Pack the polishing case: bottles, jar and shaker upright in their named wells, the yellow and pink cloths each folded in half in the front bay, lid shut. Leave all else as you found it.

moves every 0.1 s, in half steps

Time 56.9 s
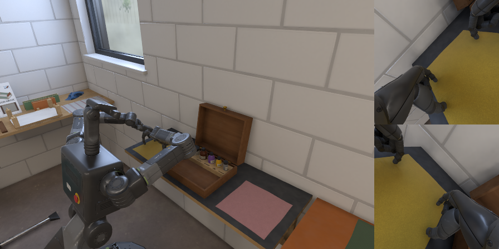C527 R469711564500600500556500583044t515506624i515587625m506544574r490540566l479539559e497644477 L433711602500600500415500447035t515488624i516420625m506456572r490459564l479461557e333655584

Rt500504500i499494500 Lt501481498i501517498m500500497r500500497
Lt501481497i501515497m500500497r500500497l501499497
Ri500495500 Lt501482497i501512497m500500497
R501500498500500500500t500504500i500495500 Lt501486497i500510498m500500497r500500497
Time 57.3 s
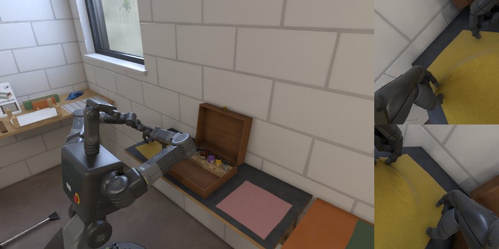C527 R469711564500600500556500583040t514507624i515581625m506544574r490540566l479539559e497644477 L433712602500600500415500447006t516469622i517439622m506456568r490460560l479460554e333655584

Ri500495500 Lt501490498i500507499m500500497r500499497l500500498
Ri500495500 Lt500492498i500506499m500500497l500500498
Rt500505500i500495500 Lt500493499i501506499m500500497r500499498l500499498
R501500496t501505500i501495500 Lt500494499i501506498r500499498
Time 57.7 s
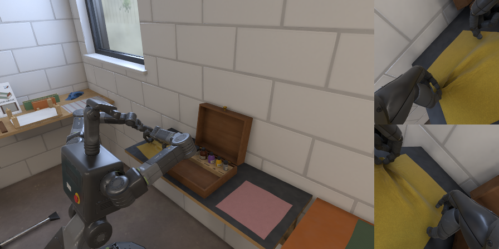C527 R469711564500600500556500583038t514508624i515578625m506544574r490540566l479539559e496644477 L433712602500600500415500447000t516460620i517444622m507456565r490459558l479460552e333655584

Ri501495500 Lt500495499i501507498m500499498l500499499
Rt500505500i500495500 Lt500495499r499499499
Rt500505500i500495500 Lt500494499i501507498r499499499l500499499
Rt500505500i500495500 Li501508498
Rt500505500i500494500 Lt500493498
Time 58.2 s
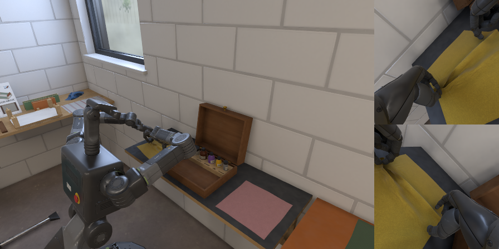C527 R469711564500600500556500583032t515512624i515573626m506544574r490540566l479539559e497644477 L433711602500600500415500448000t516459621i517445623m507455563r490457556l478458551e333655584

Rt500505500i500494500 Lt500492498i501510497
Rt500505500i500493500
Rt500505500i500492499 Lt500491497
Rt500505500i500491499 Lt501490497i502511496
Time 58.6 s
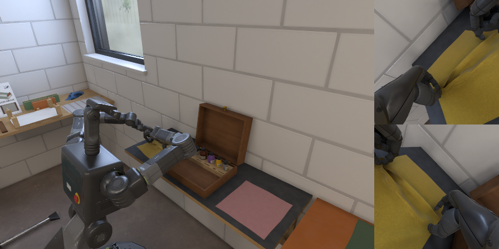C527 R469711564500600500556500583026t515516625i515570626m506544574r490540566l479539559e497644477 L433711602500600500415500448000t516459622i516445623m507455563r490457556l478458551e333655584

Rt500505500i500491499
Rt500506500
R501502498t500506500i500495500 Li502512495
Rt500507500i500495500 Lt501490496
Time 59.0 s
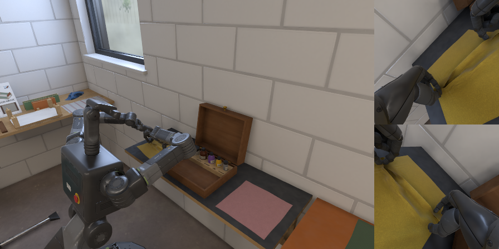C527 R469711564500600500556500583020t515517625i515561626m506544574r490540566l479539559e497644477 L433711602500600500415500448000t516459622i517445624m507455563r490457556l478458551e333655584

Rt501503500i501495500
Ri501493500
Ri501493499
Rt500502499i501492499
